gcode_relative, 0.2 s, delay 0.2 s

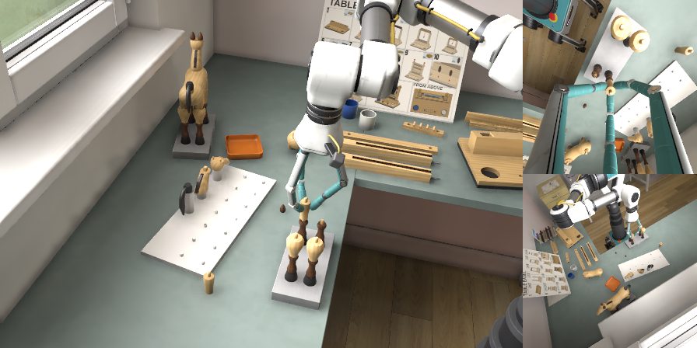R 455 -79 866, 5 -4 -100, 100 1 5, 13, tips 0 -12 198, 12 7 198, -11 7 199. Base. Camera 366 727 1535, 17 -78 -60, -97 -25 5

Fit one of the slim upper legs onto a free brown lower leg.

G91 G1 X0.3 Y-0.6 Z-4.0 A0.0 B0.0 C0.0 S23.1
